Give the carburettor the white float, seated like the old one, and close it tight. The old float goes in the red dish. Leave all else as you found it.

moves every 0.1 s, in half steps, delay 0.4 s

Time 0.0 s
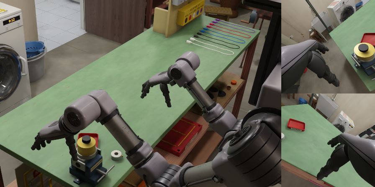C534 R531709555500600500415500553096t515488623i526605624m505606625r484606622l460602603e602704497 L453698463500600500585500447096t515512623i526395624m505394625r484394622l460398603e536692426

hold
R500496500 L500496500
R500486500e500486500 L500486500e500486500
R500470500e500468500 L500470500e500470500
R500456500e500458500 L500456500e500458500
R500448500e495454503 L500448500e497454504
R500448500e495456503 L500448500e497454504
R500456500e498458502 L500456500e498458502
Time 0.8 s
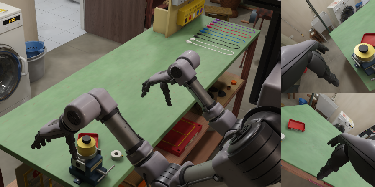C534 R531708555500600500415500553096t515488623i526605624m505606625r484606622l460602603e602703497 L453696463500600500585500447096t515512623i526395624m505394625r484394622l460398603e536691426

R500460500e500458500 L500460500e500458500
R500460500e500458500 L500460500e500458500
R500460500e500458500 L500460500e500458500
R500460500e500460500 L500460500e500460500
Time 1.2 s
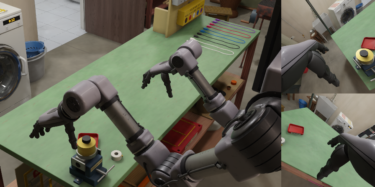C534 R531698555500600500415500553096t515488623i526605624m505606625r484606622l460602603e601694498 L453686463500600500585500447096t515512623i526395624m505394625r484394622l460398603e536682426

R500458500e500458500 L500460500e500458500
R500460500e500458500 L500460500e500458500
R500462500e502460498 L500462500e500460498
R500470500e505460497 L500468500e503462496
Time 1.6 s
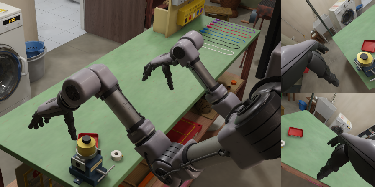C534 R531688555500600500415500553096t515488623i526605624m505606625r484606622l460602603e601685498 L453676463500600500585500447096t515512623i526395624m505394625r484394622l460398603e536673426

R500482500e505472497 L500482500e505474497
hold
hold
hold
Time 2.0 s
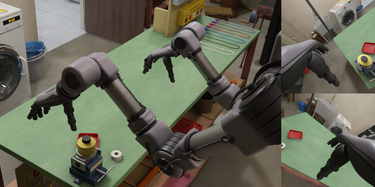C534 R531680555500600500415500553096t515488623i526605624m505606625r484606622l460602603e602676498 L453669463500600500585500447096t515512623i526395624m505394625r484394622l460398603e536664426

hold
hold
B501496501
B505484505
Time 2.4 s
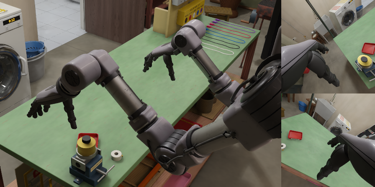C534 R532678555500600500415500553096t515488623i526605624m505606625r484606622l460602603e602673497 L453667463500600500585500447096t515512623i526395624m505394625r484394622l460398603e536661425

B510469511
B514457515
B515455515
B513461513
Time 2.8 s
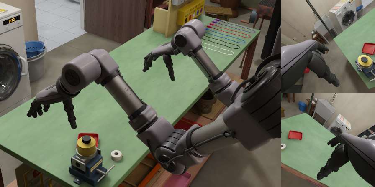C534 R531678556500600500415500553096t515488623i526605624m505606625r484606622l460602603e602673498 L453666463500600500585500447096t515512623i526395624m505394625r484394622l460398603e536661426

B508475509
hold
hold
B500501500
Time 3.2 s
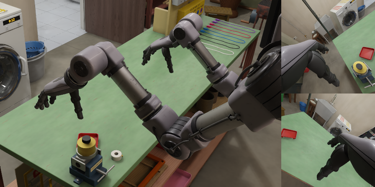C534 R531678571500600500413500550096t515488623i526605624m505606625r484606622l460602603e603673514 L456667475500600500587500450096t515512623i526395624m505394625r484394622l460398603e540661439

B501498500
B501496501
B501496501
B501495502
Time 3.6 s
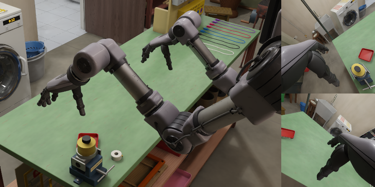C534 R530678574500600500413500549096t515488623i526605624m505606625r484606622l460602603e604673520 L457666477500600500587500451096t515512623i526395624m505394625r484394622l460398603e542661445

B502494502
B502493502
B503492502
B503492503
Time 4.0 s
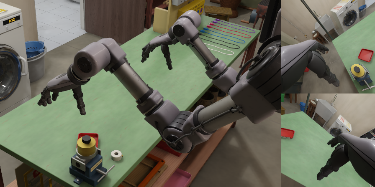C534 R530678575500600500412500548096t515488623i526605624m505606625r484606622l460602603e604673521 L457666478500600500588500452096t515512623i526395624m505394625r484394622l460398603e542661446

B503491503
B502491503
R500500500 L500500500 B503491503
B503491504
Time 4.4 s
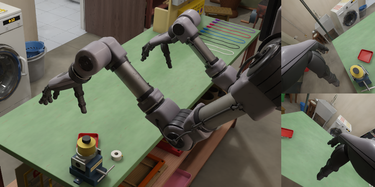C534 R530678578500600500412500548096t515488623i526605624m505606625r484606622l460602603e604673524 L457666480500600500588500452096t515512623i526395624m505394625r484394622l460398603e543661448

B503490504
B503489504
B504489503
B504490503
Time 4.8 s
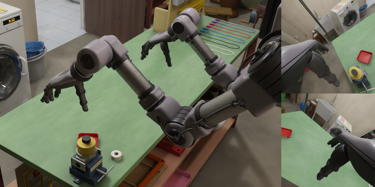C534 R529678581500600500412500547096t515488623i526605624m505606625r484606622l460602603e604673528 L458667483500600500588500453096t515512623i526395624m505394625r484394622l460398603e544661452

B503490503
B503490504
B503490504
B503490503
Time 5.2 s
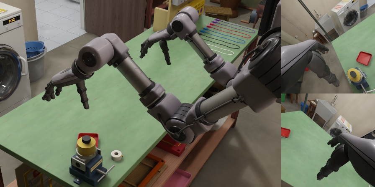C534 R529678585500600500411500546096t515488623i526605624m505606625r484606622l460602603e604673533 L458666486500600500589500454096t515512623i526395624m505394625r484394622l460398603e544661456

B503490503
B503491503
B503491503
B503492503
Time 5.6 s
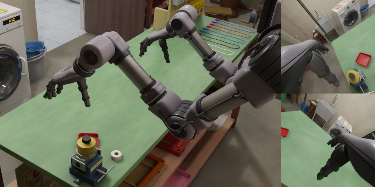C534 R528678588500600500411500545096t515488623i526605624m505606625r484606622l460602603e604673537 L459666488500600500589500455096t515512623i526395624m505394625r484394622l460398603e545661459

B502493503
B502493502
B502494502
B502495502
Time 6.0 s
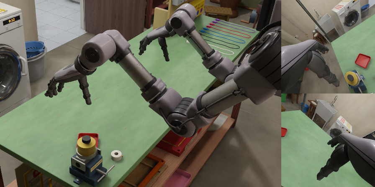C534 R528678591500600500410500544096t515488623i526605624m505606625r484606622l460602603e604673541 L459666491500600500590500456096t515512623i526395624m505394625r484394622l460398603e546661463

B501496502
B501496501
hold
B501498500
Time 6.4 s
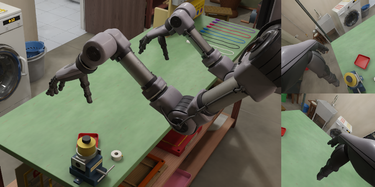C534 R527678594500600500410500544096t515488623i526605624m505606625r484606622l460602603e604673544 L460666493500600500590500456096t515512623i526395624m505394625r484394622l460398603e546661465

hold
hold
hold
hold
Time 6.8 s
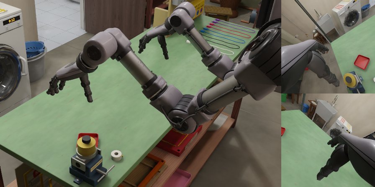C534 R527678595500600500410500543096t515488623i526605624m505606625r484606622l460602603e604673545 L460666494500600500590500457096t515512623i526395624m505394625r484394622l460398603e547661467

hold
hold
hold
hold
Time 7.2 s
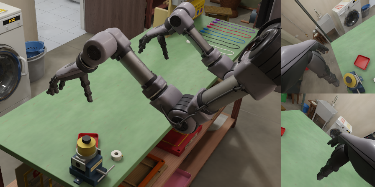C534 R527678595500600500410500543096t515488623i526605624m505606625r484606622l460602603e604673546 L460666494500600500590500457096t515512623i526395624m505394625r484394622l460398603e547661467

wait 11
B500500493
B499500478
B498500460
B497500447
B497500442
B498500447
B498500459
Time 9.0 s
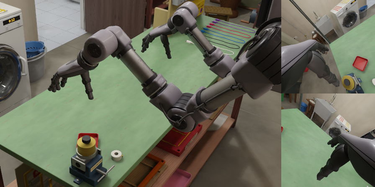C534 R532678599500600500412500547096t515488623i526605624m505606625r484606622l460602603e606673546 L461666501500600500588500453096t515512623i526395624m505394625r484394622l460398603e547661469

B499500477
hold
hold
hold
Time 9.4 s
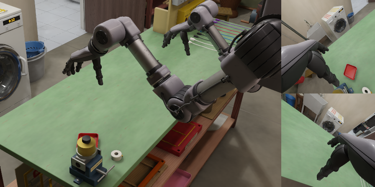C534 R552678609500600500419500559096t515488623i526605624m505606625r484606622l460602603e619673546 L467666523500600500581500441096t515512623i526395624m505394625r484394622l460398603e547661480

hold
hold
hold
hold
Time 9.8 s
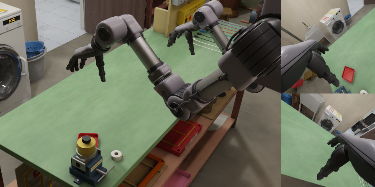C534 R558678612500600500422500563096t515488623i526605624m505606625r484606622l460602603e622673546 L469666529500600500578500437096t515512623i526395624m505394625r484394622l460398603e548661482

Lr501511501l501502501
Lr504542494l505524507
Lr505563467l511553495
Lr503551447l512560467
Lr501522457l507538454
Lr500504479l502510466
Lr500501493l499499485
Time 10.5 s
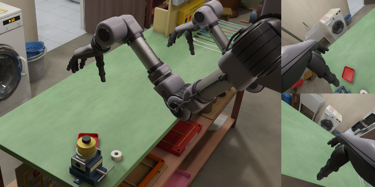C534 R558678612500600500422500562096t515488623i526605624m505606625r484606622l460602603e621673546 L469666528500600500578500438096t515512623i526395624m505394625r485410622l462405606e548661482

Lr500500495l500499494
L499504494500504500500t500497501i500503501m500504500l500500496
L497512483500508500500t500493501i499507501m500507500
L493522466500514500500t500490501i499510501m500510500
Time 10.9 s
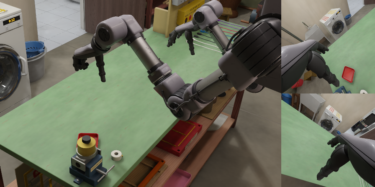C534 R558678612500600500422500562096t515488623i526605624m505606625r484606622l460602603e621673546 L469666528500600500578500438096t515512623i526395624m505394625r489460571l473463566e548661482

L492530449500522500500t500489500i499510500m500511500
L489538436500528500500t500490500i499510500m500511500
L488542432500532500500t500490500i499510500m500511500
L488544430500534500500t500489500i499510500m500511500
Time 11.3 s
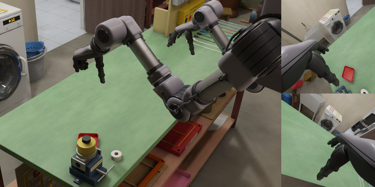C534 R558678612500600500422500562096t515488623i526605624m505606625r484606622l460602603e621673546 L469668527500600500576500435096t515509624i526398626m505397625r489460566l473462560e547662480

L488544430500534498500t500488500i499510500m500511500
L486544428500532498500t500494500i500501500m500503500
L486542430502532500500t501479497i499509499m500509498r500500497l500500498
L489540434502530500500t500501500i500502500m500502500r500500499l500501500
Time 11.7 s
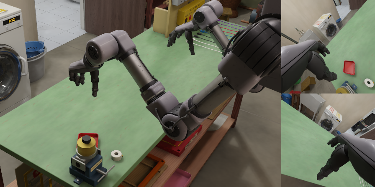C534 R558678612500600500422500562096t515488623i526605624m505606625r484606622l460602603e621673546 L467675515499600500562500422069t515496624i524412626m505411625r489460566l473462560e542668463

L489540434500530500500t500501500i500501500m500501500r500500501l500500501
L490532449500524498500i500499500m500499501l500500501
L493522466500516498500r500500501
L497512483502508500500
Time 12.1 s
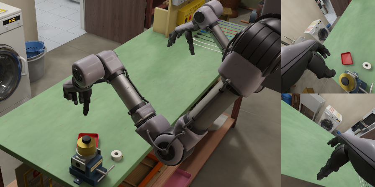C534 R558678612500600500422500562096t515488623i526605624m505606625r484606622l460602603e621673546 L465684500500600500541500409047t515483624i524420626m505421625r489460566l473462559e535669438

L500506492
L500500498500500500500
hold
hold
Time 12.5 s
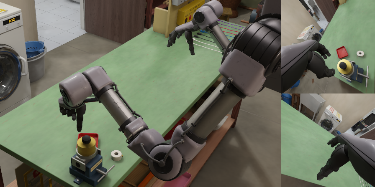C534 R558678612500600500422500562096t515488623i526605624m505606625r484606622l460602603e621673546 L463691489500600500524500403046t515484624i523422625m505423625r489460566l473462560e532665422

hold
hold
L504506501500506500500
L507512504500514500500
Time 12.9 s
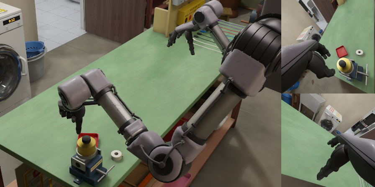C534 R558678612500600500422500562096t515488623i526605624m505606625r484606622l460602603e621673546 L463692488500600500523500403046t515484624i523422625m505423625r489460566l473462560e531665421

L513520505500522500500
L517524506500530500500
L521528506500536500500
L519528506500536500500
L515528505500536500500
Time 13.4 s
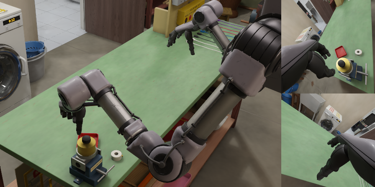C534 R558678612500600500422500562096t515488623i526605624m505606625r484606622l460602603e621673546 L464693488500600500520500402046t515484624i523422625m505423625r489460566l473462560e532665421

L511524504500536500500
L507522504500536498500
L504520501498532498500
L502514500498526500500
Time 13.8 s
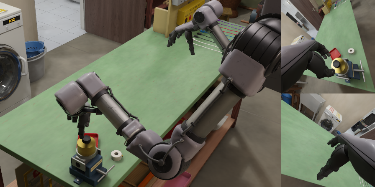C534 R558678612500600500422500562096t515488623i526605624m505606625r484606622l460602603e621673546 L468699489500600500494500400046t515484624i523422625m505423625r489460566l473462560e531665424

L500508500500522500500
L500506500500538500500
L498504500500558500500
L498502502500570500500
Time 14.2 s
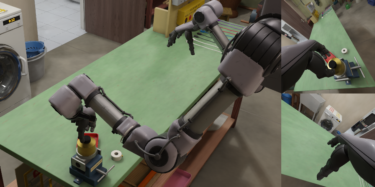C534 R558678612500600500422500562096t515488623i526605624m505606625r484606622l460602603e621673546 L470704490500600500469500405046t515484624i523422625m505423625r489460566l473462560e529664430

L500502500500570500500
L502500500500544500500
hold
L500500498498502500500
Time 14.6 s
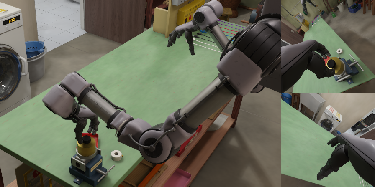C534 R558678611500600500422500562096t515488623i526605624m505606625r484606622l460602603e621673546 L470705490500600500448500414046t515484624i523422625m505423625r489460566l473462560e525662437

L500502500
hold
hold
hold
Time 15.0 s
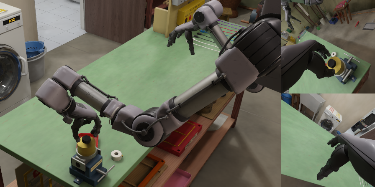C534 R558678612500600500422500562096t515488623i526605624m505606625r484606622l460602603e621673546 L470705490500600501419501441046t515484624i523422625m505423625r489460566l473462560e521658447

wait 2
L500504498t500497500i500503500m500503500
L500508498t500495500i500505500m500505500
L500512498m500505500
L502510498500500502500t500496500i500505500m500505500
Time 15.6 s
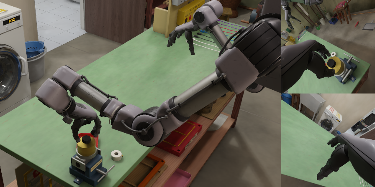C534 R558678612500600500422500562096t515488623i526605624m505606625r484606622l460602603e621673546 L470706490500600500419500441046t515484624i523422625m505423625r489460566l473462560e520658447

L502506498t500497500i500505500m500505500
Lt500497500i500505500m500505500
Lt500497500i500505500m500505500
Lt500497500i500505500m500505500
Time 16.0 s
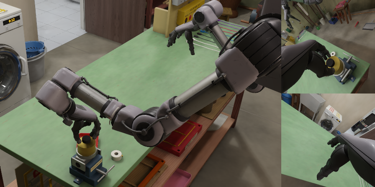C534 R558678612500600500422500562096t515488623i526605624m505606625r484606622l460602603e621673546 L470707490500600500419500441037t515479624i523427625m505428625r489460566l473462560e521658447

L500500500500498500500t500496500i500505500m500505500
L498500500500494500500i500505500m500505500
L498500500500486500500t500501500i500501500m500505500
L500500500500474500500t500491498i500505498m500504498r500500499l500500499
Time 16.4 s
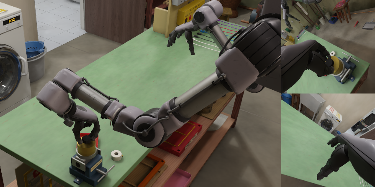C534 R558678612500600500422500562096t515488623i526605624m505606625r484606622l460602603e621673546 L470708489500600500419500441027t515476624i522433625m505434625r489460566l473462560e521659447

L500500498500452500500t501480494i499510496m500509495r500500497l500500497
L498500498500428500500t503471490i499514495m500512493
L498500500500408500500r500500497l500500497
L500500500502398500500i499514496m500513495r500500497l500500498
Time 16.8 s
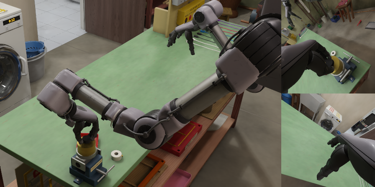C534 R558678612500600500422500562096t515488623i526605624m505606625r484606622l460602603e621672546 L470708490500600500424500435023t515475624i522436626m505438626r489460566l473462560e522659445

L500498498502392500500r500500497l500500498
L500500500502394500500m500513494r500500497l500500498
L500500500500394502500
L502500500500392502500i499515495r500499497l500499498
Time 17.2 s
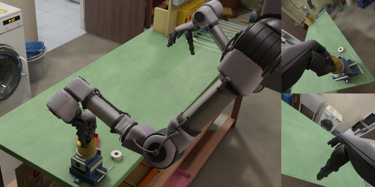C534 R558678612500600500422500562096t515488623i526605624m505606625r484606622l460602603e621673546 L470708489500600499461499408020t515472624i522437625m505438625r489460563l473462557e528664433

L502500500500390502500
L502500500500392502500
L502500500498392502500r500499498l500499498
L502500500498394500500
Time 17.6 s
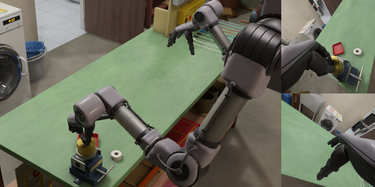C534 R558678611500600500422500562096t515488623i526605624m505606625r484606622l460602603e621672546 L470708489501600500537500407020t515472624i522437625m505438625r489460560l473462554e544672424

L502500500498394500500
L502500502498392500500r500499499l500499499
L502500502496394499500
L502500502496392499500
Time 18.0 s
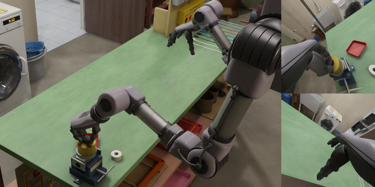C534 R558678612500600500422500562096t515488623i526605624m505606625r484606622l460602603e621673546 L470708489500600501595500470020t515472624i522437625m505438625r488459557l473461552e560677439

L502500502498392500500
L502500502498394500500
L502498502498404498500
L502498502498420498500
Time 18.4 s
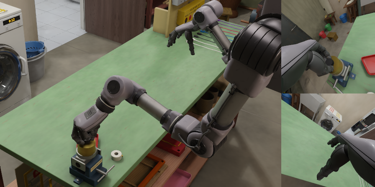C534 R558678611500600500422500562096t515488623i526605624m505606625r484606622l460602603e621673546 L470708489500600501588500547020t515472624i522437625m505438625r488458555l472460551e562675458

L502498502498450498500
hold
hold
hold
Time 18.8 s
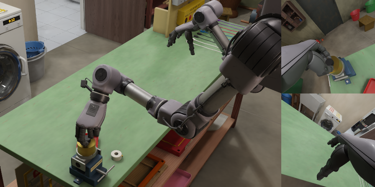C534 R558678612500600500422500562096t515488623i526605624m505606625r484606622l460602603e621673546 L470708489499600501541500591020t515472624i522437625m505438625r488457555l472460551e550668470

Lt502486496i499508497m500507497
Lt499500500i500501500m500501500
Lt500501500i500499500m500499500
hold
L500500502t500501500i500500499m500500499
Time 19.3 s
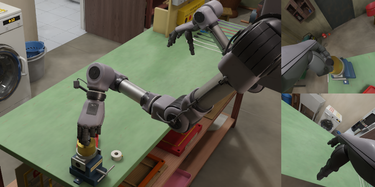C534 R558678611500600500422500562096t515488623i526605624m505606625r484606622l460602603e621673546 L470708489500600500520500598020t515472624i522436625m505438625r488457555l472460551e545665473

Li500500499m500500499
Lt500505500i500496500m500496500r500500501
Lt500504500i501494500m500493500r500502505l500501504
Lt500502500m500493500r500502507l501502506
Li500499500m500497500r500502508l501502506
L500500500500514500500l500501504
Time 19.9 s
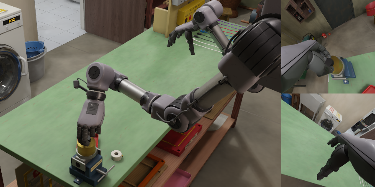C534 R558678612500600500422500562096t515488623i526605624m505606625r484606622l460602603e621673546 L470708489500600500520500598025t515474624i522434625m505435625r488457555l472460551e545665473

L500500500500540500500m500501500r500500503l500500503
L502502498500570500500r500500502l500500502
L502502498500596500500
L502500498500608500500
